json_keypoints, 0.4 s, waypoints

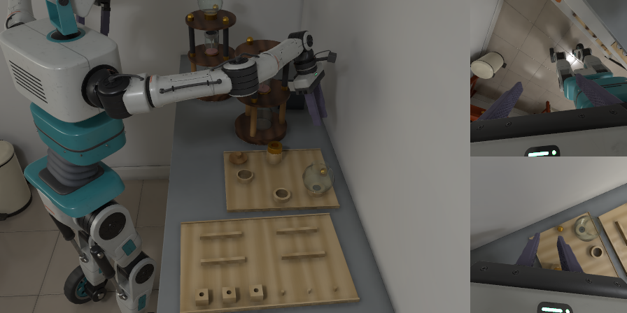R 598 -512 190, 9 -35 -93, -97 -23 -1, 42. L 284 250 344, -26 0 -97, 0 -100 0, 128. Base. Camera -468 -1098 984, 58 52 -63, 67 -74 0
{"right": {"points": [586.6, -469.2, 302.0, 627.9, -504.5, 190.6, 567.8, -518.5, 189.8]}, "left": {"points": [315.4, 250.1, 460.1, 284.3, 175.7, 344.4, 283.8, 323.7, 344.1]}, "base": [0.0, 0.0, 0.000]}

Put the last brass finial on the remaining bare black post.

{"right": {"points": [561.1, -532.1, 184.9, 592.8, -572.3, 72.1, 531.1, -573.2, 71.9]}, "left": {"points": [315.4, 249.9, 460.1, 284.3, 175.6, 344.4, 283.8, 323.6, 344.2]}}
